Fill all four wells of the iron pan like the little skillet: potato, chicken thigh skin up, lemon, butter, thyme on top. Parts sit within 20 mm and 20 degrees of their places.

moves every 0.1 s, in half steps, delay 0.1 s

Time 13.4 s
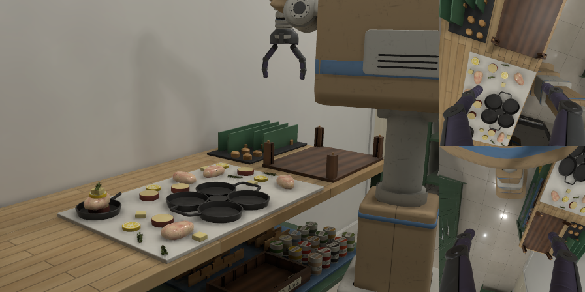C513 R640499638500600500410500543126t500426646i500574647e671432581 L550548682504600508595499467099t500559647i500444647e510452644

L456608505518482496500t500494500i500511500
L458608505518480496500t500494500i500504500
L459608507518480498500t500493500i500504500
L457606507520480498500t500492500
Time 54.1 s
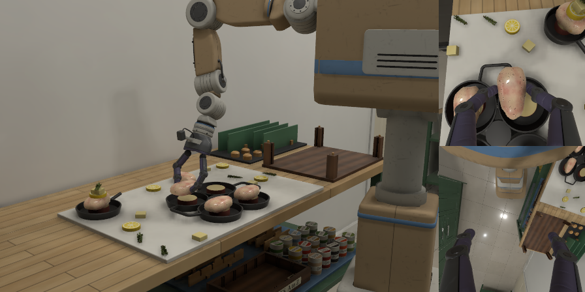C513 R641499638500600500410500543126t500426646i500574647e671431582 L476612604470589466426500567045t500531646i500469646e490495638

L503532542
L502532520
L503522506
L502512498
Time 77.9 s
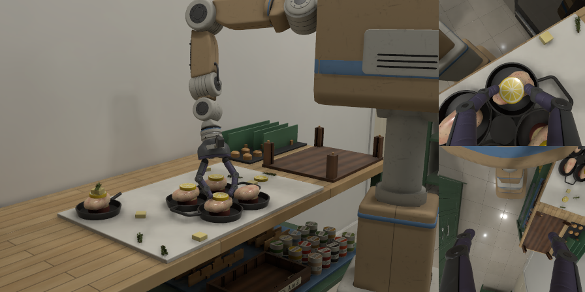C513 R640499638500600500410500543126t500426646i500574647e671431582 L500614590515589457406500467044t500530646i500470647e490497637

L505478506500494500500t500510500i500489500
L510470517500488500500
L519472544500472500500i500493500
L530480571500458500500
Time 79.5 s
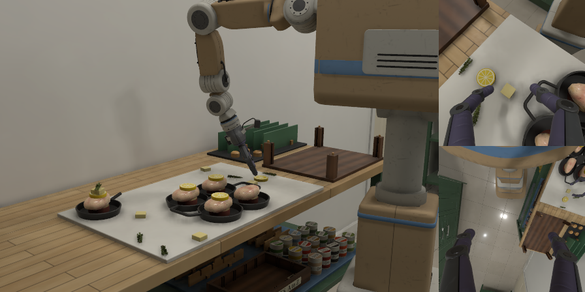C513 R640499638500600500410500543126t500426646i500574647e671431582 L529616659546589505512500401064t500540646i500460647e491499639

L532534567500458502500
L521538540502474502500
L510528517502486502500
L504512504
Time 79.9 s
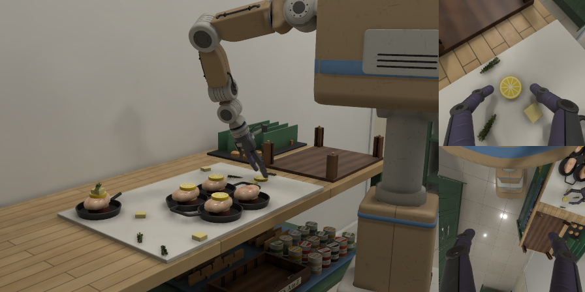C513 R641499638500600500410500543126t500426646i500574647e671431582 L534623669543589515533500405064t500540646i500460647e491508637

hold
L502498498
hold
hold
L502506496t500494500i500506500
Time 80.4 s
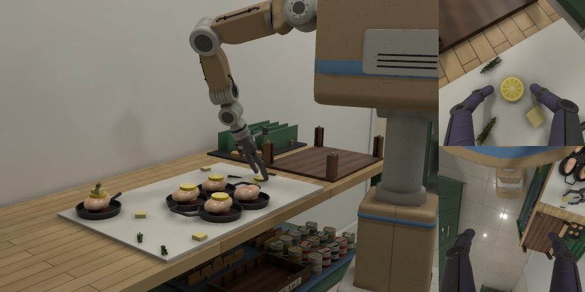C513 R641499638500600500410500543126t500426646i500574647e671431582 L534624670543589515534500406064t500540646i500460647e492510636

L502516496t500488500i500512500
L502512498t500488500i500512500
Lt500493500i500508500
Li500506499
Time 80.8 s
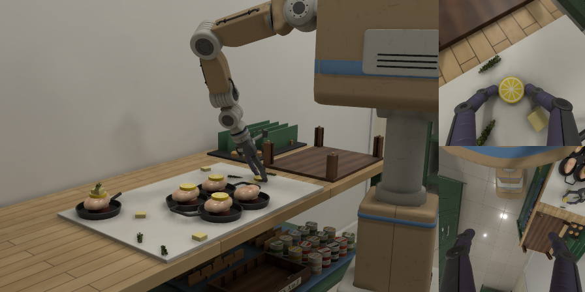C513 R641499637500600500410500543126t500426646i500574647e671431582 L534626670543589516534500406044t500530646i500469647e492513636

L501500494t500497499i500507498
Lt500495499i500508498
L499498494t500496499i500507499
L499484488500502500500
L495470478500508500500
L491460457500518500500
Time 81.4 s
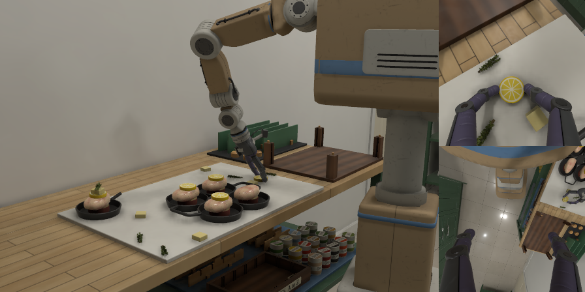C513 R640499638500600500410500543126t500426646i500574647e671431582 L534625669543589515533500406042t500529646i500471646e492510636

L484458433500526500500
L480460414500534500500
L477466402500540498500
L476470398500542498500
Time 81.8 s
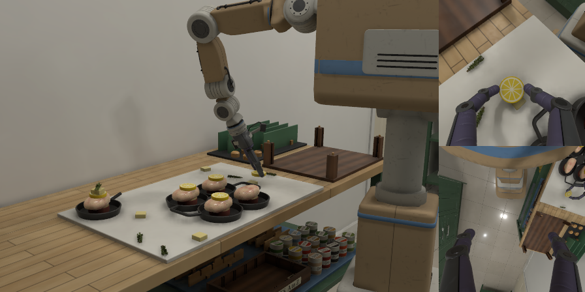C513 R641499637500600500410500543126t500426646i500574647e671431582 L530617655545589506513500401042t500529646i500471646e491498638

L476472396500542498500
L476474396500542500500
L476474396500542500500
L479478404500540500500
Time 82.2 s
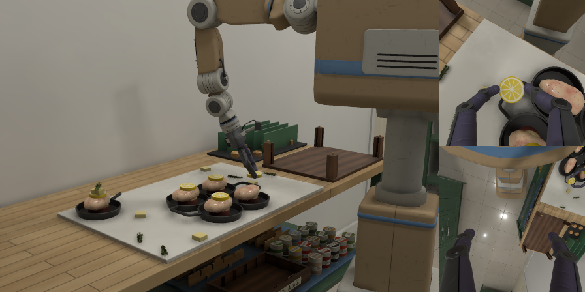C513 R640499638500600500410500543126t500426646i500574647e671431582 L525613636545589494487500401042t500529646i500471646e491493640

L480484410500536500500
L483498425498530500500
L487510443498522500500
L494516466500514500500
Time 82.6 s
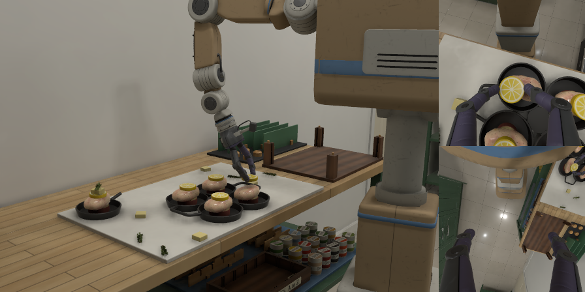C513 R641499637500600500410500543126t500426646i500574647e671431582 L521611617542589482460500408042t500529646i500471646e491492639

L498516484500506500500
L502512496
L502506500
hold
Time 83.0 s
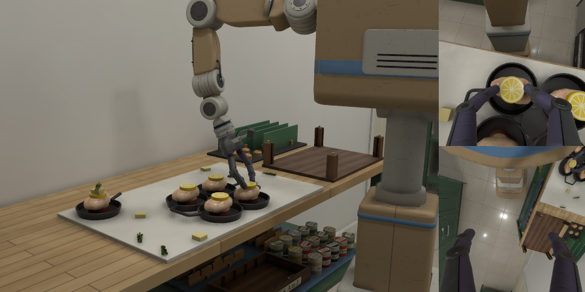C513 R640499638500600500410500543126t500426646i500574647e671431582 L520614614541589480457500410042t500529646i500471646e490495638

hold
Li500504499
L500496498t500499500i500501500
L500494498t500501500i500499500
L502490498t500504500i500497500
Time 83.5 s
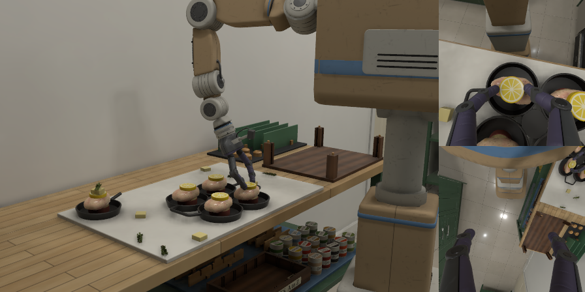C513 R640499638500600500410500543126t500426646i500574647e671431582 L520614614541589480457500410043t500529646i500470647e490495638

L502480500500496500500t500505500i500495500
L503468508500488500500t500507500i500493500
L506468532500466500500i500495500
L508478555500444500500
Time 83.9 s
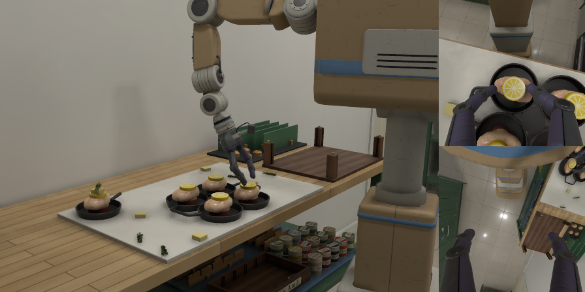C513 R641499638500600500410500543126t500426646i500574647e671431582 L521609617543589485467500406056t500536646i500464647e492491640

L511496575502424500500
L512514587502410500500
L512528589502406500500
L514534589502408500500
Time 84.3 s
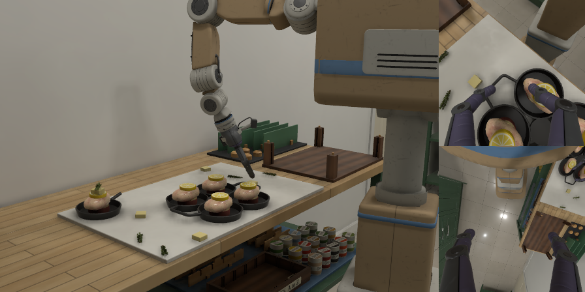C513 R640499638500600500410500543126t500426646i500574647e671431582 L523611635544589511525500403058t500537646i500463646e490494638

L516536587502412500500
L515536581502418500500
L513536563500434500500
L509532541500454500500
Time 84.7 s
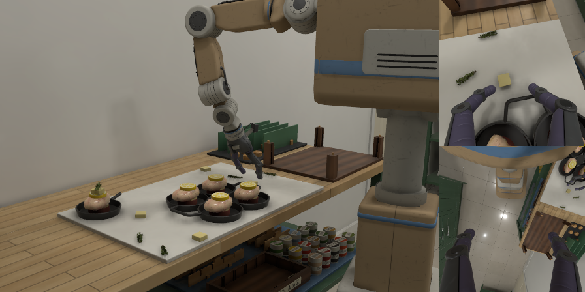C513 R641499638500600500410500543126t500426646i500574647e671431582 L525620652532589533573499432058t500537646i500463646e490503635

L504522520502476502500
L503512506
hold
L502498498500500500500
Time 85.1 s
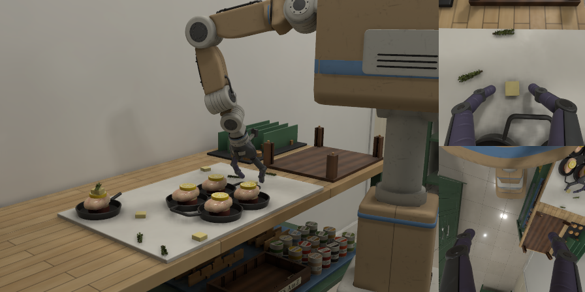C513 R640499638500600500410500543126t500426646i500574647e671431582 L525623656527589537580500440058t500537646i500463646e490507633

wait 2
L502508496t500494500i500506500
L502516496t500488500i500512500
L502514496t500488500i500512500
Lt500488500i500512500
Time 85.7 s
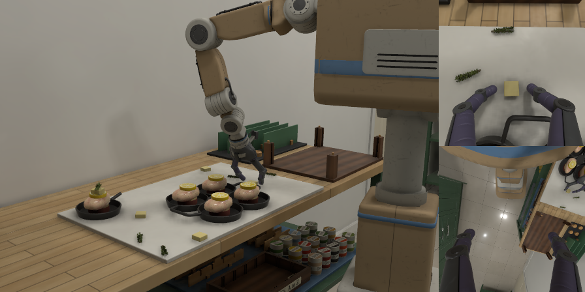C513 R640499638500600500410500543126t500426646i500574647e671431582 L526626656528589537580500440043t500529646i500470647e490510632

Lt500488500i500512500
Lt500499500i500503500
Lt500497499i500505498
hold
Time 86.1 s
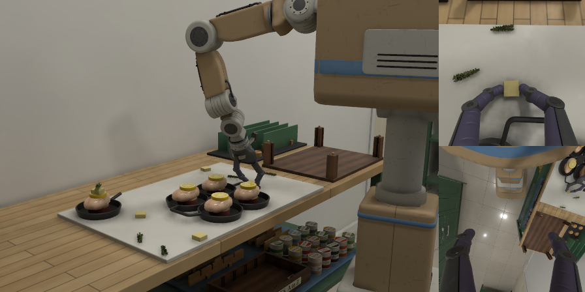C513 R641499638500600500410500543126t500426646i500574647e671431582 L526626655527589537580500440026t500521646i500479647e490510632

Lt500494499i500506499
L502494498
L502478496500502500500
L499458490500510500500t500497499i500506498
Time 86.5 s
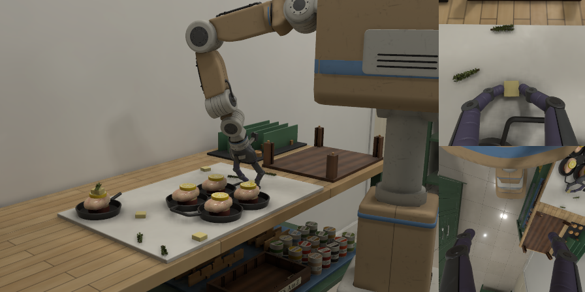C513 R640499638500600500410500543126t500426646i500574647e671431582 L526626655528589537580500440024t500520646i500479647e490509633

L495440470500532500500
L492432449500558500500
L488440429500582500500
L486452415500598500500
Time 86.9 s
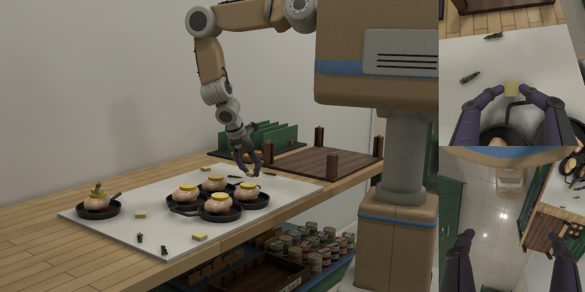C513 R641499638500600500410500543126t500426646i500574647e671431582 L524614648536589527559500420024t500520646i500480646e490495638

L487466409500604498500
L487476409500604498500
L489482409500606500500
L492488410498604500500
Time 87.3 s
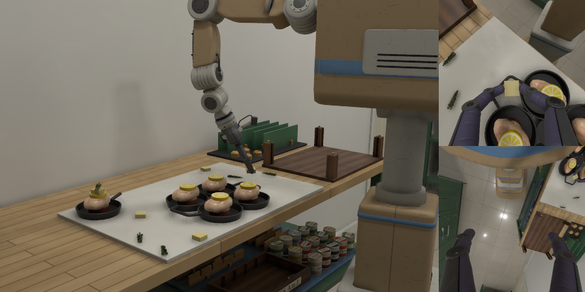C513 R640499638500600500410500543126t500426646i500574647e671431582 L522608630545589497491501400024t500520646i500480646e492488641

L493500420498592500500
L495512438498572500500
L498518462498542500500
L500516484498516500500
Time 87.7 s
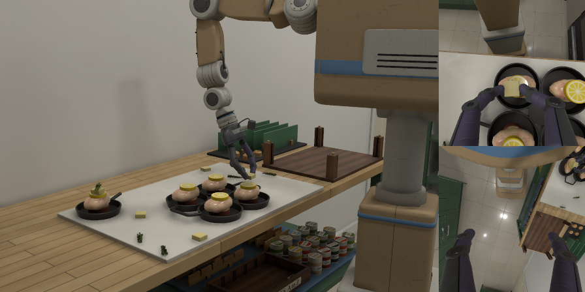C513 R641499638500600500410500543126t500426646i500574647e671431582 L521609615536589472437501422024t500520646i500480646e492490641

L499512494
L502506496
L502502498
hold
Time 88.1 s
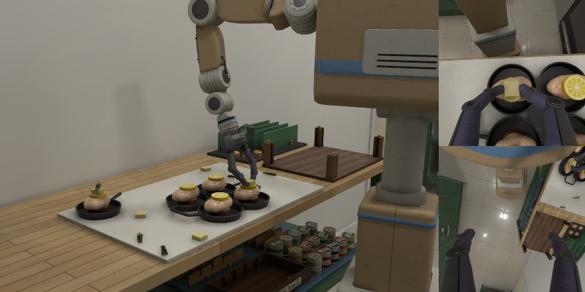C513 R640499638500600500410500543126t500426646i500574647e671431582 L520612614535589470435500424024t500520646i500480646e492492640

hold
hold
L500496498t500498499i500502499
L500494498t500501500i500501500
L502494496t500502500i500498500
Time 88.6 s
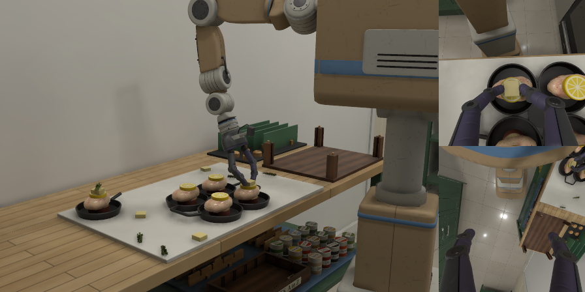C513 R640499638500600500410500543126t500426646i500574647e671431582 L520612614535589470435500424024t500520646i500480646e492492640

L502490496t500504500i500496500
L497480490t500510500i500490500
L492470479i500492500
L478474452t500505500
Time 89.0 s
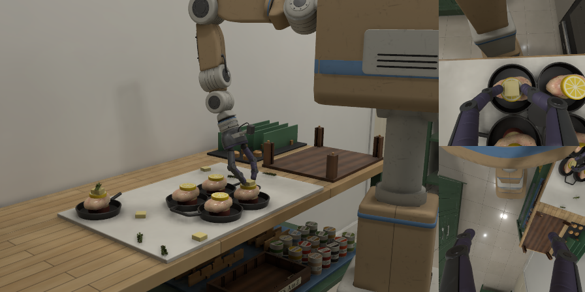C513 R640499638500600500410500543126t500426646i500574647e671431582 L520609613535589470435500424038t500528646i500474647e493489642

L465484427
L455496407
L450506399
L448512397
